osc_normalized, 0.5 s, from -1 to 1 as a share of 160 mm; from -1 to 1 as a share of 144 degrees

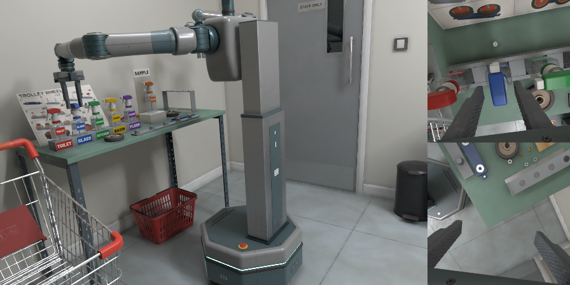R 512 -328 1217, 0 0 -100, 79 -61 0, 125. L 614 570 1033, 0 0 -100, -4 -100 0, 52. Base. Camera -887 1410 1222, 59 -76 -26, -80 -60 -8

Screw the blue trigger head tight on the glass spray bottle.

[0.000, 0.000, 0.000, 0.000, 0.000, 0.000, -0.96, -0.002, 0.003, 0.147, 0.001, 0.000, 0.058, 0.19, 0.000, 0.000, 0.000]
